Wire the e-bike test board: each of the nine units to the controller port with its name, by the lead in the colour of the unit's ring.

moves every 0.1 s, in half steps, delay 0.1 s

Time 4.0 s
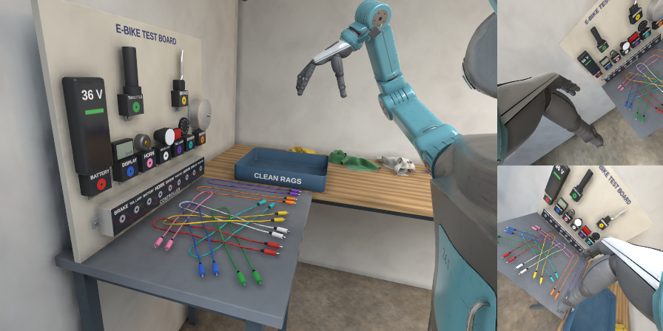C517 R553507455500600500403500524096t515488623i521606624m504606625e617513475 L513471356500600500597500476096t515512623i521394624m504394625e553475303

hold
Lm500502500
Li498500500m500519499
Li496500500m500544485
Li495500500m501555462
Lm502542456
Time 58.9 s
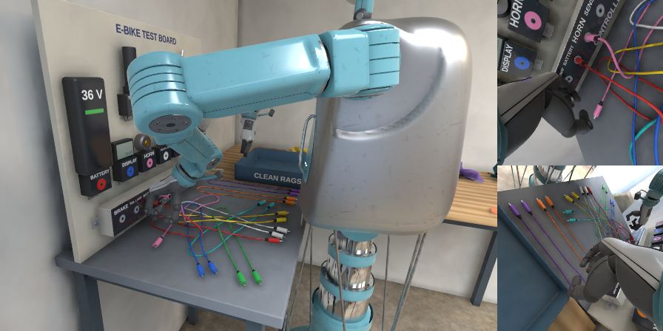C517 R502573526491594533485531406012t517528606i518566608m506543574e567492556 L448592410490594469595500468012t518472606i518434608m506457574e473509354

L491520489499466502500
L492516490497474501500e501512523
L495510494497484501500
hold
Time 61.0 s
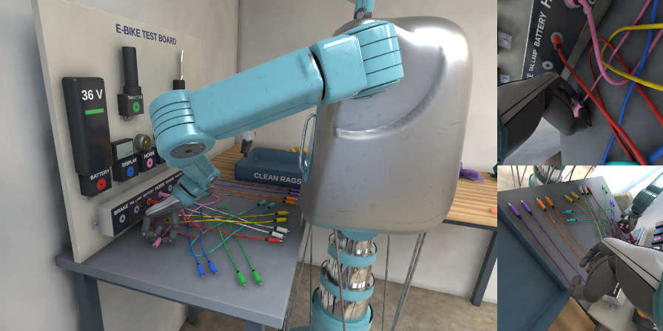C517 R502573526491594533485531406012t517528606i518566608m506543574e567492556 L447606411495593463599500488003t518467606i518440607m506457574e475519365

Lt500498500i500504500
Lt501494496i501507496m500500499
Lt502485491i503514491m500500497
Lt503482489i504517489
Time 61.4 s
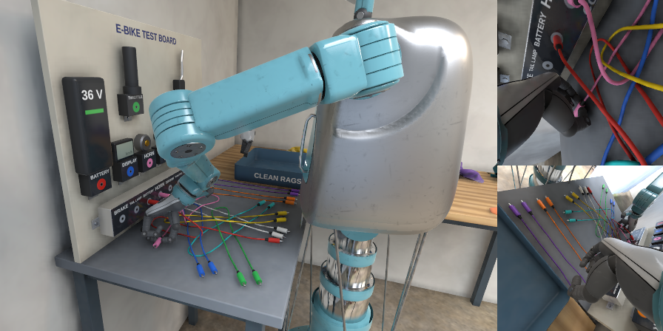C517 R502573526491594533485531406012t517528606i518566608m506543574e567492556 L447606411495593463599500488001t518465605i519443607m506457573e475519365

Lt501487493i503513492m500500497
Lt500490495i502511494m500500497e508520488
Lt500491496i502510495m500500497e520542475
Li502511495m500500497e527554470
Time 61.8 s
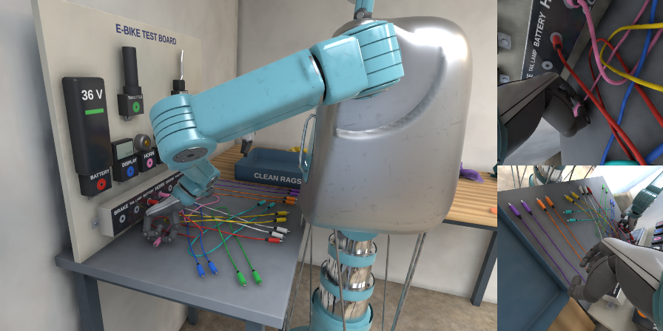C517 R502573526491594533485531406012t517528606i518566608m506543574e567492556 L447606411495593463599500488000t518465605i518443607m506456569e477523363

Lt502488494i503513492m500500497e531556473
Lt502485492i503515490m500500497e535556478
Lt502483491i504517489m500500497e538556483
Lt502481489i504519487m500500497e541554486
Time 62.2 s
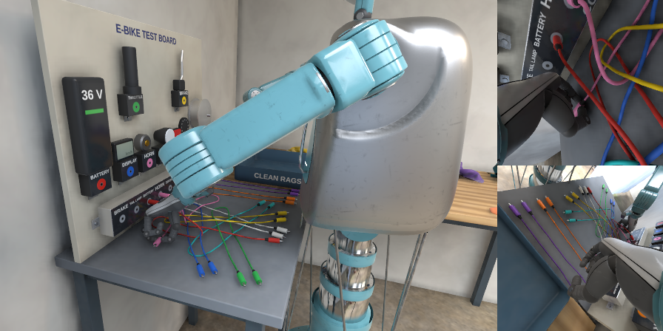C517 R502573526491594533485531406012t517528606i518566608m506543574e567492556 L447606411496593463599500488000t518465605i519443607m506456565e484535358

Lt503479487i505521485m500499498e544554491
Le547552495
Lm500499499e548550501
Le552550506
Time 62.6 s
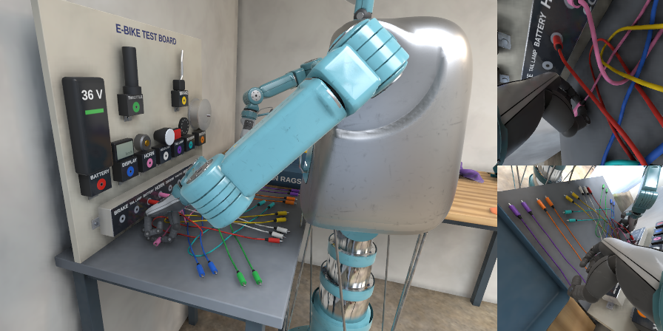C517 R502573526491594533485531406012t517528606i518566608m506543574e567492556 L447606411496593463599500488000t518464605i519443607m506455563e494546357

Le554548510
Le555544515
Le553540519
L498494499e534526514
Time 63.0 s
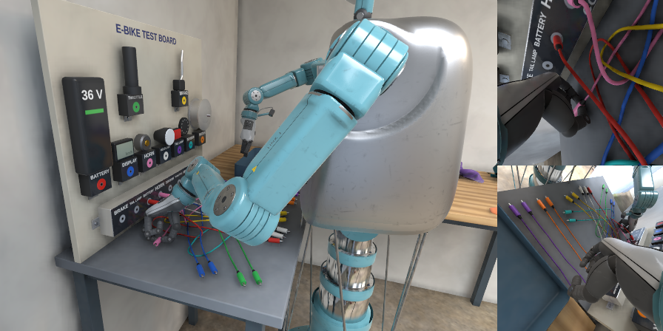C517 R502573526491594533485531406012t517528606i518566608m506543574e567492556 L447606411496593463599500488000t518464605i519443607m506455563e505555359

L499486497
L502474501499504502500t502481488i505520485
L505466503499508502500t501484491i504517488m500499499
L509448508497518501500t501488494i503513491m500499498
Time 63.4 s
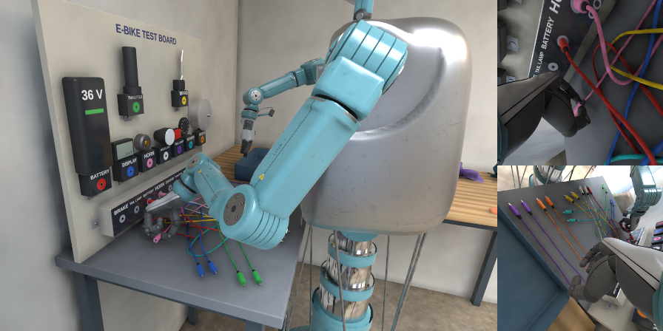C517 R502573526491594533485531406012t517528606i518566608m506543574e567492556 L448600412493593463599500483000t518464605i519443608m506455562e506556359

L512434511497526501500t500492497i502510494
L511434512497532501500
L509442516496536499500m500501501
L507450519497536501500i502510493
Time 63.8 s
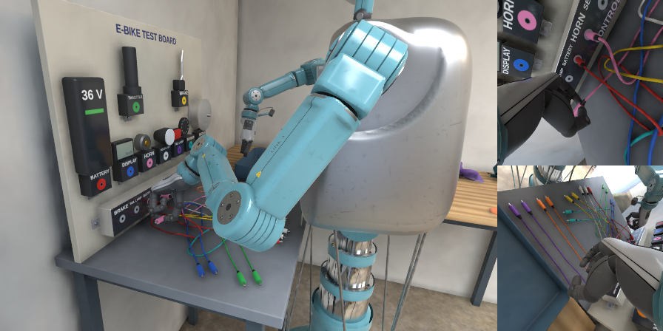C517 R502573526491594533485531406012t517528606i518566608m506543574e567492556 L449586415484592463591500460001t518465606i518443608m506455561e503553354

L504456519496536502500
L505464518496538502500
L502468518496538502500
L502470518497536501500e480476479
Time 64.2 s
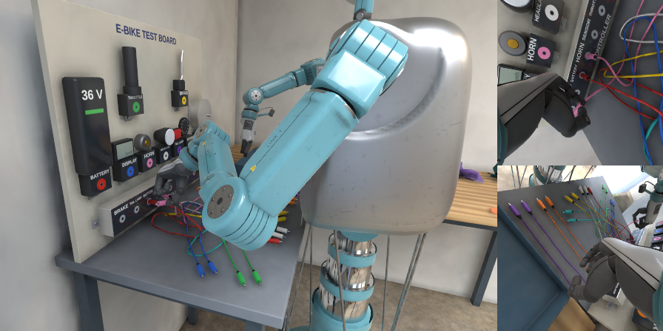C517 R502573526491594533485531406012t517528606i518566608m506543574e567492556 L450579419472590467577500436001t518465606i518443608m506455562e499550350

L501472520499536502500
L501474520499536502500
L499476519498536503500
L499476519498538503500
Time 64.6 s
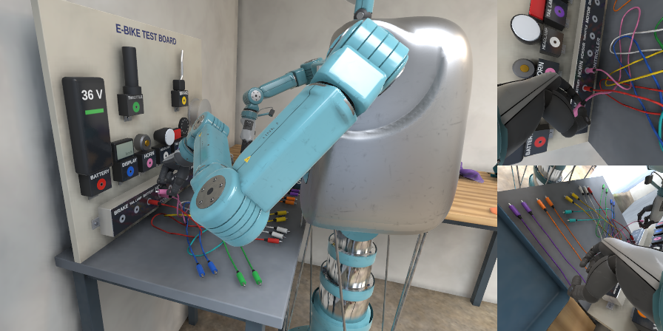C517 R502573526491594533485531406012t517528606i518566608m506543574e567492556 L450574423464589473560500420001t518465606i518443608m506455562e496545347

L499478519499538502500t501490495i503511493
L501478520499536502500t501487494i503513491
L500476522498536503500t502485492i501515489
L501478520499538504500t504483490i498516488
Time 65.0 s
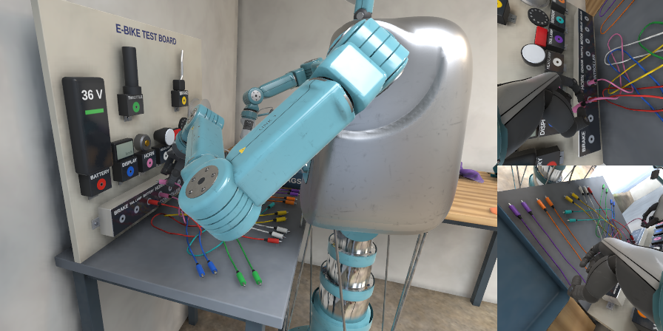C517 R502573526491594533485531406012t517528606i518566608m506543574e567492556 L449568428455588484532500405000t516464605i520443608m506455562e492540344

L499478519501538503500t504481489i502519485
L499478519501536503500t504479488i504521484
L499478519499536502500t503481489i504520485
L498480521500538500500t503485492i504517488m500499500
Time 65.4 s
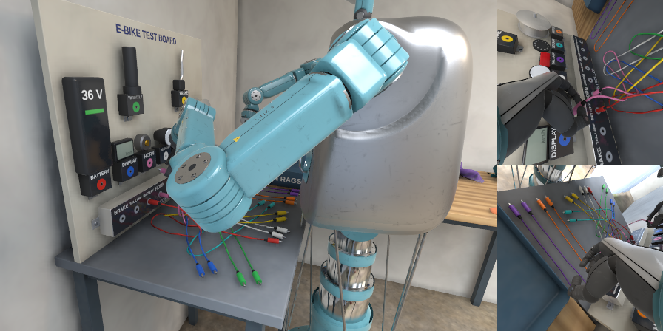C517 R502573526491594533485531406012t517528606i518566608m506543574e567492556 L449564432450587495509500400000t517464605i519443608m506455562e489535342

L495480521499538497500t502489495i502513491m500499499
L491484520499536494500t502491496i502511492
L488488521498534489500t502489495i503513491
L483496522496528481500t503486493i500515489m500501501
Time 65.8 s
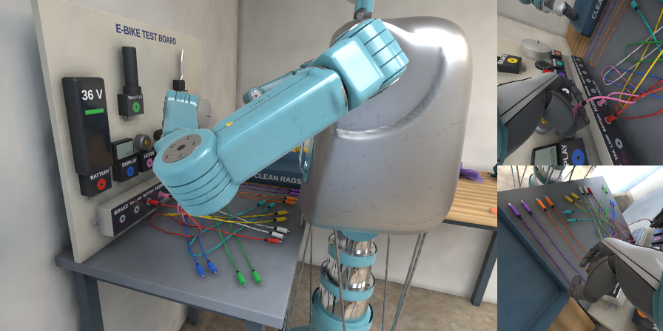C517 R502573526491594533485531406012t517528606i518566608m506543574e567492556 L447561438456590508479499402000t517464605i521444607m506454561e484529343

L477502520495522475500t504484491i499517487
L477508516495514472500t504482490i504519485
L479510513494506474500t503479488i505521484
L488508507496502485500
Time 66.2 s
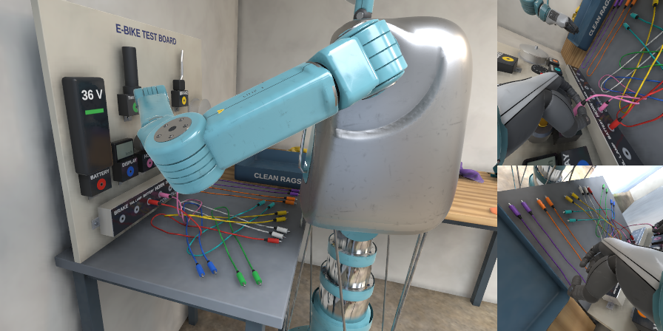C517 R502573526491594533485531406012t517528606i518566608m506543574e567492556 L443562441473596508471500404000t518464605i519444607m506455562e479526353

L496504502499500494500
Lt503481489i505520484
Lt503485492i504517487m500499499
Lt502489495i503514490m500499498
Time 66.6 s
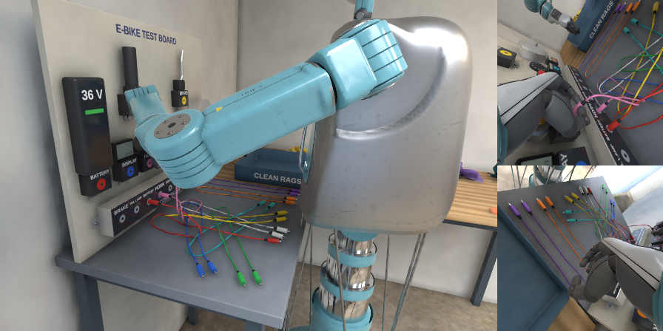C517 R502573526491594533485531406012t517528606i518566608m506543574e567492556 L443563441475597508471500404000t518464605i519443607m506455562e479525354

Lt501493497i502510493m500499499
hold
Lt501492497m500501501
hold
